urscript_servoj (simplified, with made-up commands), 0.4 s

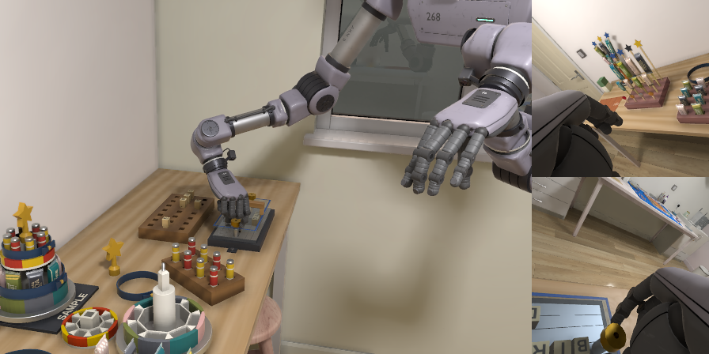R joints 11 24 64 61 -91 -112, 374 -372 69, 0 4 -100, -12 99 4, 16, tips 15 25 124, 22 68 125, 5 43 74, -11 40 66, -27 38 60. L joints 3 -5 138 -4 -94 -3, 439 260 394, 17 0 -99, -99 0 -17, 96, tips 15 12 123, 26 -105 124, 5 -106 125, -16 -106 122, -40 -102 103. Torso joints 749. Base. Camera 1025 656 620, -55 -76 -33, -82 57 5
right: servoj([0.1994, 0.4261, 1.1120, 1.0729, -1.5908, -1.9503])
right: rq_move(212)
right: set_thumb([0.015, 0.025, 0.124])
right: set_index([0.022, 0.068, 0.125])
right: set_middle([0.005, 0.043, 0.074])
right: set_ring([-0.011, 0.040, 0.066])
right: set_little([-0.027, 0.038, 0.060])
left: servoj([0.0518, -0.0812, 2.4089, -0.0614, -1.6419, -0.0597])
left: rq_move(0)
left: set_thumb([0.015, 0.012, 0.123])
left: set_index([0.026, -0.105, 0.124])
left: set_middle([0.005, -0.106, 0.125])
left: set_ring([-0.016, -0.106, 0.122])
left: set_little([-0.040, -0.102, 0.103])
set_torso([0.749])
set_base([0.000, 0.000, 0.0000])

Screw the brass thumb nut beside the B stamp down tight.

right: servoj([0.4261, 0.2725, 0.8161, 0.6186, -1.8609, -2.5548])
right: rq_move(211)
right: set_thumb([0.015, 0.024, 0.124])
right: set_index([0.022, 0.068, 0.126])
right: set_middle([0.005, 0.043, 0.073])
right: set_little([-0.027, 0.038, 0.059])
left: servoj([0.0507, -0.0816, 2.4097, -0.0599, -1.6427, -0.0587])
set_base([0.000, 0.000, -0.0002])
